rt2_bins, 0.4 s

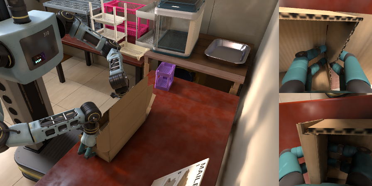R 442 -202 606, -2 -12 -99, 20 97 -12, 3, tips 19 -10 106, 19 9 105, -19 8 105, -19 -10 106. L 521 71 633, 26 16 -95, 15 97 21, 0, tips 18 8 130, 19 -4 128, -19 -4 130, -19 8 131. Base. Camera 796 -640 1352, -25 75 -61, 94 34 2

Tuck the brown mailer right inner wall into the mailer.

0 128 127 128 116 131 127 255 128 129 127 128 129 130 128 129 130 128 129 126 128 128 130 128 128 128 254 128 154 144 128 96 154 128 93 156 128 166 159 128 128 128
